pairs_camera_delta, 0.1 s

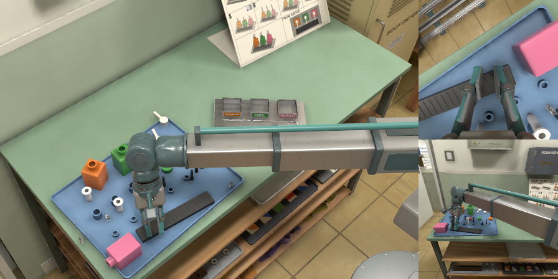R -137 222 1290, 7 85 52, -97 17 -15, 17. Base. Camera 1184, 1 -63 -77

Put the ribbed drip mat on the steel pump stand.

position x=+6 y=-9 z=+2 rotation rx=+3.2 ry=+6.9 rz=+9.3 grip=+2
